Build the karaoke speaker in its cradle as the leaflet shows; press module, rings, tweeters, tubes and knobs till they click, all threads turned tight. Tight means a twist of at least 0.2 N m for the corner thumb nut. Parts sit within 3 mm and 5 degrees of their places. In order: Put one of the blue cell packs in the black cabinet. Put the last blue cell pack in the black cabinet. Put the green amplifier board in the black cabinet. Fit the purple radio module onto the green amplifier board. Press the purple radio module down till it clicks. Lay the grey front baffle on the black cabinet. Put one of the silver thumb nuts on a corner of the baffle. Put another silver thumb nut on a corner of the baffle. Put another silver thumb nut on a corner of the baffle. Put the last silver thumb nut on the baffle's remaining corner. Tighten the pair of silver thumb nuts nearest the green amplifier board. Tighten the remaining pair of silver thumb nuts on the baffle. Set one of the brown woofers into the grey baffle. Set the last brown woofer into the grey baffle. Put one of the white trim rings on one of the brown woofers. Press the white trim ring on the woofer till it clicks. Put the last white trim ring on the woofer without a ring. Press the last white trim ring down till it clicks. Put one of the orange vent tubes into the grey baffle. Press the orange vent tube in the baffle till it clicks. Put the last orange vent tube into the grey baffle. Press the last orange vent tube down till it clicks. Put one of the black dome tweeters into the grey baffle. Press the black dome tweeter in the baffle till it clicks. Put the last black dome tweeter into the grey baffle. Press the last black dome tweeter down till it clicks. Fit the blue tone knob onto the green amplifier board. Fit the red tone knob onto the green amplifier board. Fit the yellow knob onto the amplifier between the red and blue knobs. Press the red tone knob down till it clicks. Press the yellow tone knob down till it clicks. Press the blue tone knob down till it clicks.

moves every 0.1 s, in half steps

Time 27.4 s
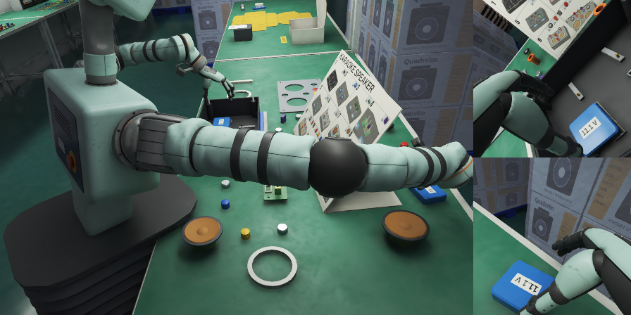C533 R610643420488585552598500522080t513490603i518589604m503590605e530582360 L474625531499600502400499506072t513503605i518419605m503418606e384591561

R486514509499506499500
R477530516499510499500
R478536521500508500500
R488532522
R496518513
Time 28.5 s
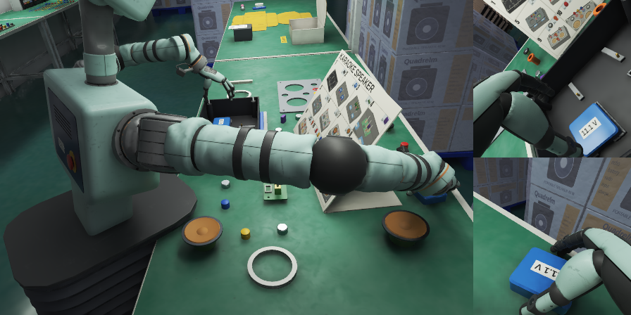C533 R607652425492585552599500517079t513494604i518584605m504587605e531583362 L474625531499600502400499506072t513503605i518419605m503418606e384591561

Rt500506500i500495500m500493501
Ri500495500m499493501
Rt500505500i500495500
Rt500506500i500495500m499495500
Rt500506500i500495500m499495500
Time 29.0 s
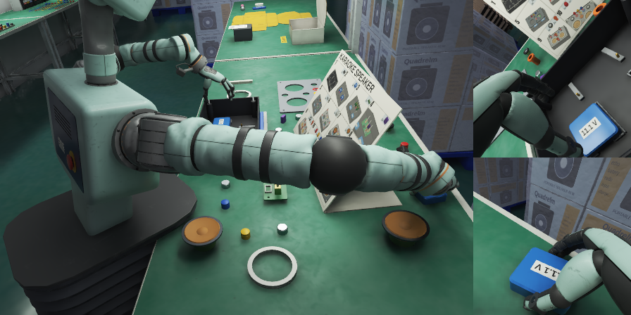C533 R607652425492585552599500517063t513503604i518576605m504581605e531583362 L474625531499600502400499506072t513503605i518419605m503418606e384591561

Rt500502500i500495500m499495500
Rt500499500i500495500m499494500
Ri500501500
Ri500501500m499494500
Rt500501500
Rm500495501
Rm500495501
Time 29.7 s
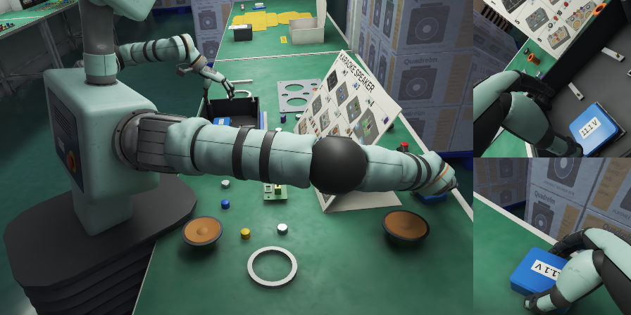C533 R607652425492585552599500517059t513503604i518574605m504574605e531583362 L474625531499600502400499506072t513503605i518419605m503418606e384591561

Rm500495500
Rm499495500
Rt500506500i500497500m499499500
Rt500515500i500491500m499497500
Rt501522499i500487500m500494500
Rt501522498i500487499m500492499
Rt501522498i499485499m500491499
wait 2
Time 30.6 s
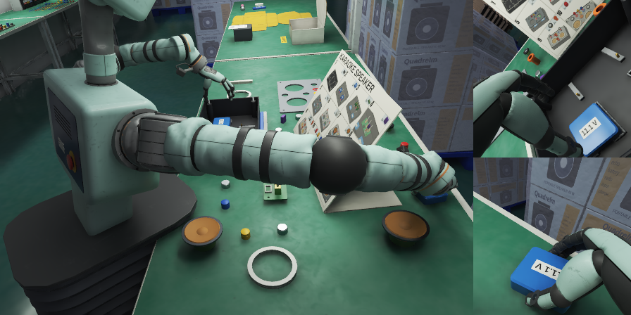C533 R607652425491585552599500517055t513506605i518573605m504573605e531583362 L474625531499600502400499506072t513503605i518419605m503418606e384591561

R499478501
R502452504500504500500
R515426514500512500500
R525410520500518500500
R527400509499518499500
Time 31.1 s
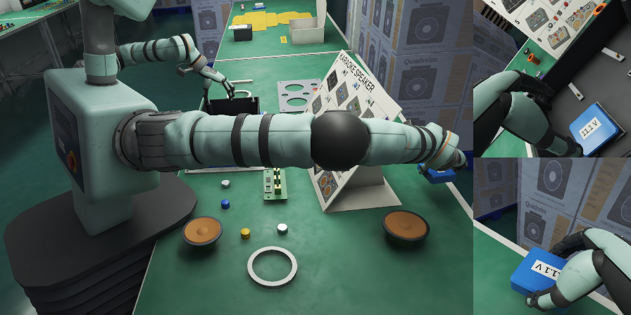C533 R611636428496585553600500507055t513505605i517572605m504573605e531574365 L475625531499600502400499506072t513503605i518419605m503418606e384591561

R522398488499512499500
R511400464500500500500
R497404451500490500500
R479416453500488500500
R465432467500490500500
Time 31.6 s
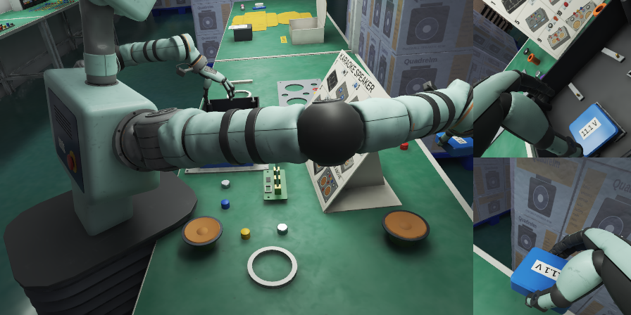C533 R611611418495585552600500510055t513505605i517572605m504573605e526565358 L475625531499600502400499506072t513503605i518419605m503418606e384591561

R457458490500494500500
R456484509
R472496512
hold
hold
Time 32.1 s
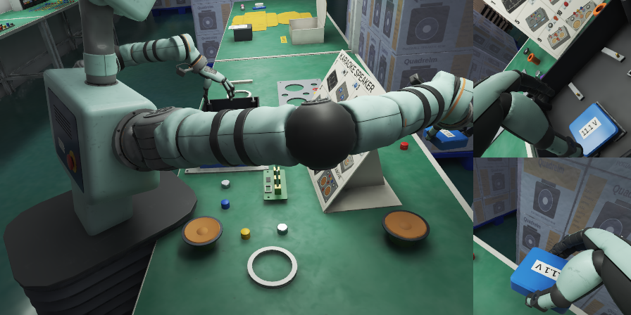C533 R605608418494585552599500511054t513505605i517572605m504573605e522563352 L475625531499600502400499506072t513503605i518419605m503418606e384591561

hold
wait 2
R496494502
R494494503
hold
hold
